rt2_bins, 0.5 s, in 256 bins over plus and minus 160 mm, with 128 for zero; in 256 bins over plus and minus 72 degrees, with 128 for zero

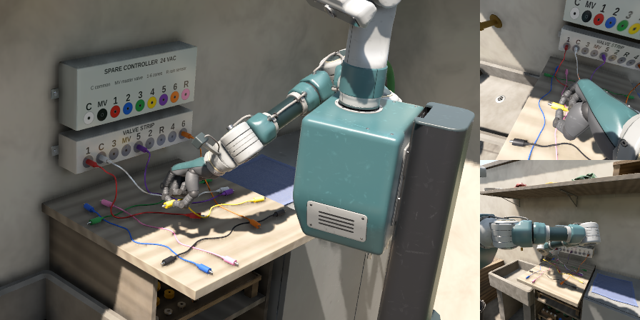R 473 -158 85, 16 40 -90, 92 -40 -1, 1, tips 18 36 106, 18 58 108, 7 45 62, -10 43 55, -22 43 51. Base. Camera -255 1251 864, 35 -86 -38, -91 -41 9

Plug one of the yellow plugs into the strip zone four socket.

0 128 46 171 128 128 83 255 129 132 125 129 124 125 128 128 129 128 128 129 128 128 128 128 128 128
